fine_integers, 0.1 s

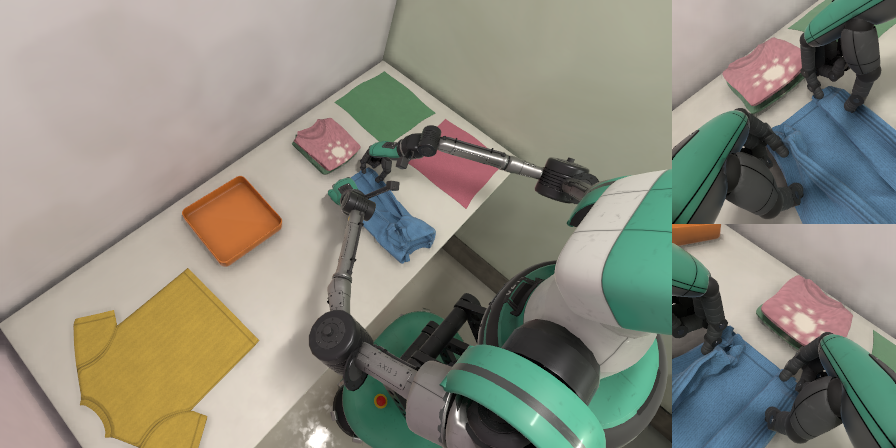R 564 -213 28, -2 21 -98, 99 14 1, 20, tips 15 23 124, 15 71 126, 7 44 74, -10 40 66, -21 39 59. L 538 -102 25, -9 -24 -97, -94 35 0, 20, tips 15 -23 124, 15 -71 126, 7 -43 74, -10 -40 66, -22 -40 59. Base. Camera 235 414 992, 26 -39 -88, -71 -69 10
56366,-21322,2831,-19532,-22451,-2170,1977,1489,2283,12400,1515,7126,12553,658,4393,7410,-989,3998,6602,-2107,3912,5948,53831,-10203,2452,16684,-23978,2226,1960,1515,-2267,12421,1530,-7115,12564,658,-4338,7368,-994,-3993,6565,-2184,-3956,5903,0,0,0

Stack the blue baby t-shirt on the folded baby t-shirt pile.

56385,-21229,2491,-19532,-22450,-2170,1961,1482,2293,12401,1524,7127,12571,652,4419,7375,-992,4005,6598,-2080,3904,5955,53749,-10309,2213,16684,-23978,2223,1968,1491,-2320,12429,1516,-7041,12555,656,-4346,7387,-997,-4040,6550,-2166,-3958,5907,4,2,0
